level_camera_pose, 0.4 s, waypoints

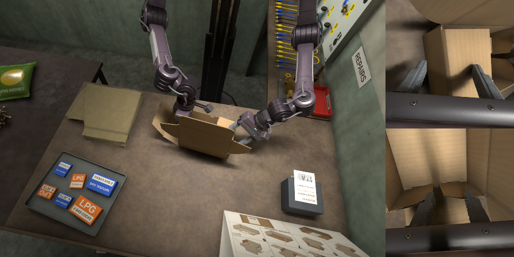R -12 772 438, -5 99 -16, -28 -17 -94, 45. L 186 768 387, -61 78 -12, -74 -52 43, 69. Base. Camera 857, 3 87 48, 100 -3 0
R497693359495599484472483406045 L547692347439578488426448543069 B500500500

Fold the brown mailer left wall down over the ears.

R497695360494598480472479406036 L544699347453586480416463541048
